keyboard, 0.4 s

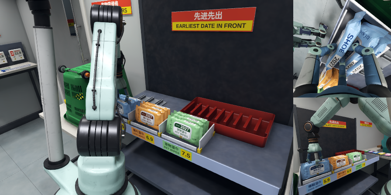R -190 474 963, -4 100 -6, 65 8 76, 27, tips 0 -23 147, 17 11 146, -18 11 146. Base. Camera 556, -3 43 90, 100 8 0

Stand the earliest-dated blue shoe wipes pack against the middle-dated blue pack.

> d1 f11 w1 x1 thumb 0 -1 0 index 2 2 0 middle -1 1 0
